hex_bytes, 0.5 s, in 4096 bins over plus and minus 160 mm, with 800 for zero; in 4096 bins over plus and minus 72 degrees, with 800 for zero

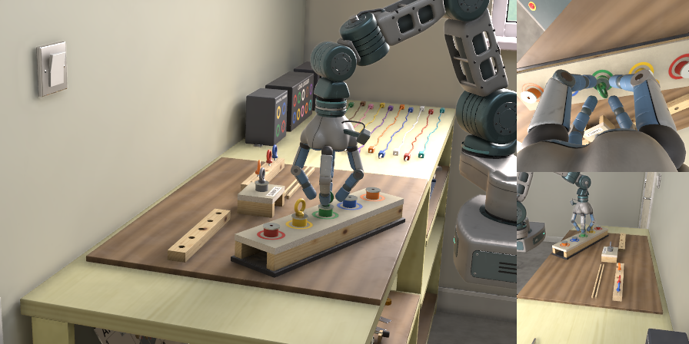R 148 497 1577, 0 100 0, -99 0 14, 37, tips 0 -28 157, 28 0 157, 0 28 157, -28 0 157. Base. Camera 614, 1 28 96, 100 -3 0

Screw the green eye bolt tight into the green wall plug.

802803800804804165C56800800800800800800800800800800800800800800800
